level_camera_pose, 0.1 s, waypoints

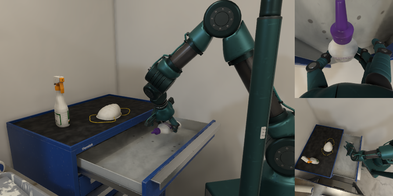R 95 387 995, 26 83 49, -69 -19 70, 58, tips 0 -40 144, 35 78 145, 12 36 147, -12 36 147, -35 85 143. Camera 474, 0 25 97, 100 1 0
R524597499526583549431481570058t500500500i500500500m500500500r500500500l500500500

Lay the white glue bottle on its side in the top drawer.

R524603496530583547420496560044t500532491i500501500m500474494r500474494l500505497
